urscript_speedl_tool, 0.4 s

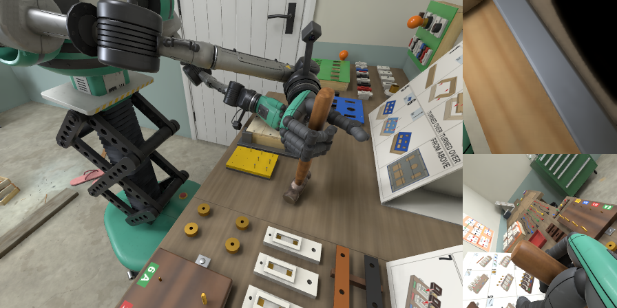R 148 189 247, 49 12 -86, -87 15 -47, 5, tips 23 12 123, 19 31 88, 6 33 87, -9 31 83, -19 32 79. L 200 331 562, 98 17 9, -9 -4 100, 0, tips 18 -39 106, 19 -51 108, 7 -43 69, -10 -41 62, -21 -39 56. Base. Camera 1185, -1 62 78, 100 2 0

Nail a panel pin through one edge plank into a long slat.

speedl(in_tool([0.007, 0.012, -0.002, -0.14, 0.00, 0.02]), a=5) # right
rq_move(245) # right
set_thumb([0.008, 0.000, 0.000]) # right
set_index([0.000, 0.000, 0.000]) # right
set_middle([0.000, 0.000, 0.000]) # right
set_ring([0.000, 0.000, 0.000]) # right
set_little([0.000, 0.000, 0.000]) # right
speedl(in_tool([0.000, 0.000, 0.000, 0.00, 0.00, 0.00]), a=5) # left
rq_move(255) # left
set_thumb([0.000, 0.000, 0.000]) # left
set_index([0.000, 0.000, 0.000]) # left
set_middle([0.000, 0.000, 0.000]) # left
set_ring([0.000, 0.000, 0.000]) # left
set_little([0.000, 0.000, 0.000]) # left
set_base([0.000, 0.000, 0.000])
